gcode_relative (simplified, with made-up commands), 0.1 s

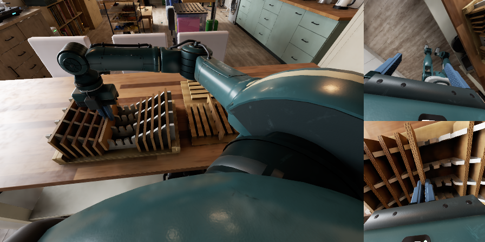R 511 -122 90, 0 0 -100, -63 -78 0, 7. L 318 243 295, 0 0 -100, 0 -100 0, 110. Base. Head -46 49. Camera 84 -56 462, 46 -47 -75, -72 -70 0

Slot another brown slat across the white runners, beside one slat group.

T1 G91 G1 X0.4 Y0.0 Z-5.4 A0.0 B0.0 C0.0 S0.0
